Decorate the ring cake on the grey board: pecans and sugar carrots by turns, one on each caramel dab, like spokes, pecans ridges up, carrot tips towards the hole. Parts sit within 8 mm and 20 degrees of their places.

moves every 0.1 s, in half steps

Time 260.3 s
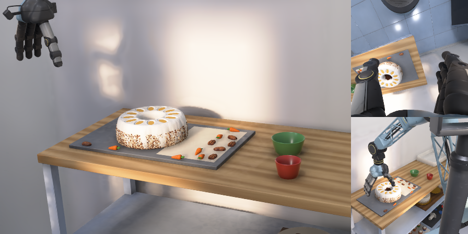C519 R402589680500600500437500577152t500408676i530590678m500590678r470590678e356452599

hold
B505500500
B517500500
B533500500
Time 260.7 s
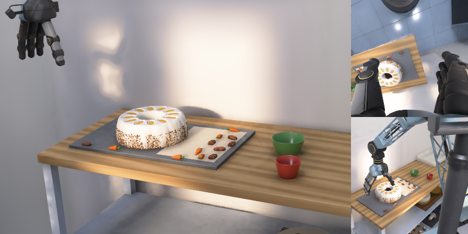C519 R405589683501600500437500577152t500408676i530590678m500590678r470590678e358452601

B547500500
B553500500
B553500500
B546500500
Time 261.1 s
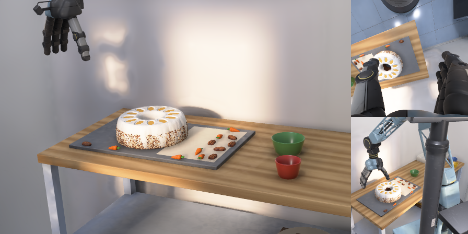C519 R423589697500600500437500577152t500408676i530590678m500590678r470590678e374452614

B534500500
B517500500
hold
hold
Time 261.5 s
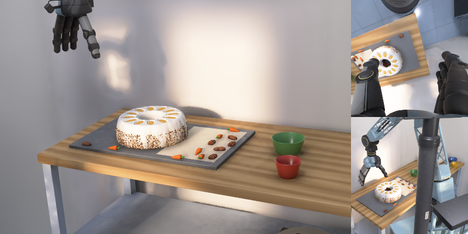C519 R427589701500600500437500577152t500408676i530590678m500590678r470590678e382452620

hold
hold
Ri500502499r500502499
Ri500509496r500509496
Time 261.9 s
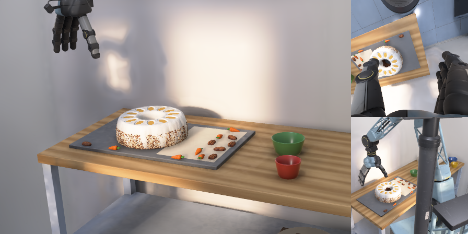C519 R427589701500600500437500577152t500408676i530591678m500590678r470591678e381452620

Ri500517491r500517491
R500500500i500523488r500523488
Ri500520488r500520488
Ri500516489r500516489
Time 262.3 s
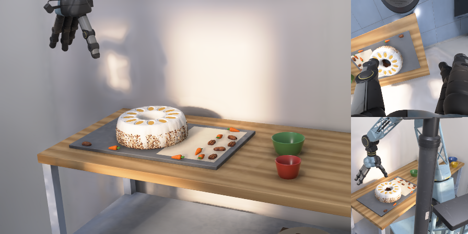C519 R427589701500600500437500577152t500407676i530616665m500590678r470616665e381452620

Ri500506495r500506495
Ri500505496r500505496
Ri500505496r500505496
R504502500500502500500t500503500i500506494m500498500r500506494
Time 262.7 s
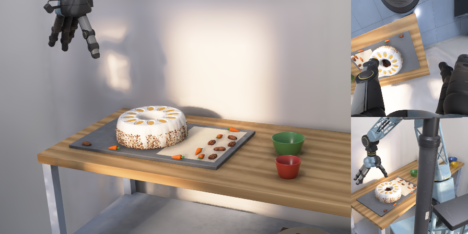C519 R427589701500600500437500577152t500407676i530621661m500590678r470621661e381452620

R514506497500506500500t500506500m500494500
R532516492500512500500t500509500m500491500
R554528486500520500500t500510500m500490500
R573538484500528500500t500510499m500490499
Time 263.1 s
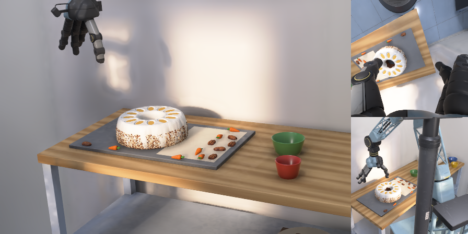C519 R436593699500600500446501584138t500418676i530619662m500579679r470619662e385453622

R586544483502534501500t500509499m500490499
R591548481502536501500t500507500m500489500
R594548480500536500500t500506500m500489500
R594548480500536500500t500506500m500489500
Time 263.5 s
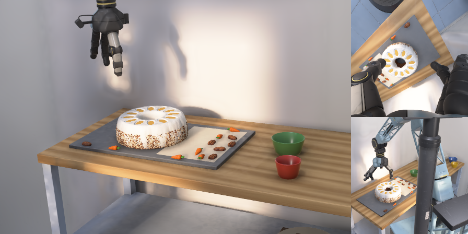C519 R455603695499600500469500595116t500427676i530619662m500566678r470619662e396460626

R591548481501536498500t500507500m500489500
R592548479501536498500t500508500m500489500
R592546479501536498500t500508499m500488500
R592546479501536498500t500509500m500488499
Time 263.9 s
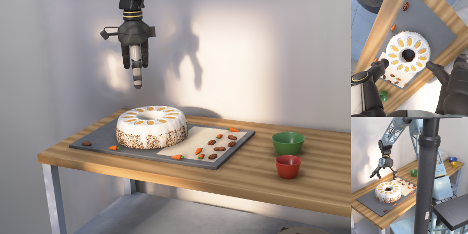C519 R474613691499600500496500600094t500435676i530619662m500552678r470619662e408469631

R592548479499536497500t500509500m500488494
R591548481499536497500t500509500m500489489
R593548482501536498500t500509500m500489485
R592546479501536498500t500509500m500490488
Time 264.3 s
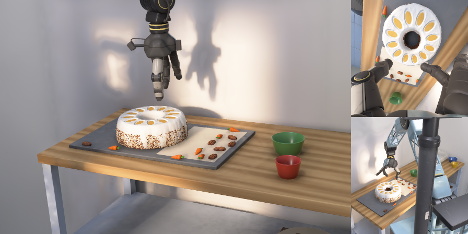C519 R494623687500600500522500597068t500445676i530619662m500536665r470619662e419480635

R592546479501536498500t500509498m500490493
R591548481501536498500t500510492m500490497
R591548481501536498500t500511488m500494499
R591548481501536498500t500511484m500494499
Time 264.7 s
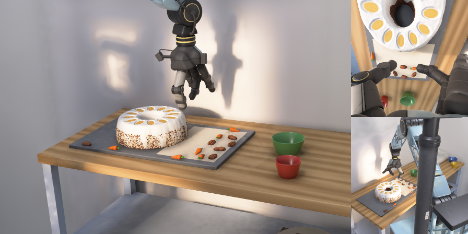C519 R513633683500600500547501588045t500458668i530619662m500526660r470619662e431493638

R591548481501534498500t500511488m500497500
R591548481501534498500t500510493
R592548479501536498500t500508498
R589546482501536498500t500506500
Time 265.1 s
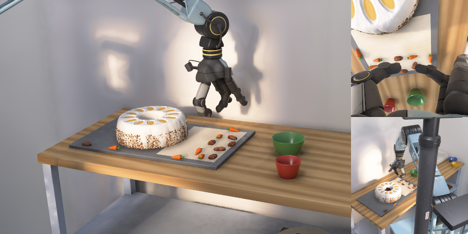C519 R532643679499600500568501573031t500469657i530619662m500524660r470619662e442511639

R584544482501534498500t500505501
R572538485501528498500t500503500i500505495m500498499r500505496
R551526487501518498500t500503500i500502498m500497499r500502498
R529514493501510498500t500501500i500505495m500499500r500505495
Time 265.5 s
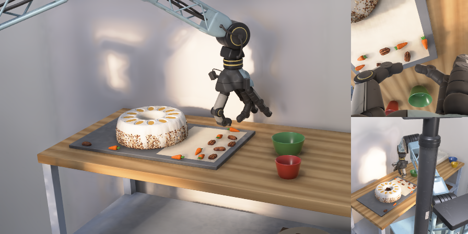C519 R546650676499600500580501560026t500473658i530618663m500522659r470620661e450528639

Ri500505495m500499500r500504496
R502500501t500501500i500505496m500502501r500505496
hold
Ri500505496r500505496
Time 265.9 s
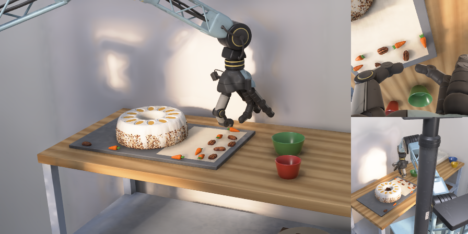C519 R546650676500600500581500559026t500474658i530622660m500523660r470622660e450529638

R498506499i500504496r500504496
R494522498r500502498
R491538496500502500500i500503497
R491544496i500505496
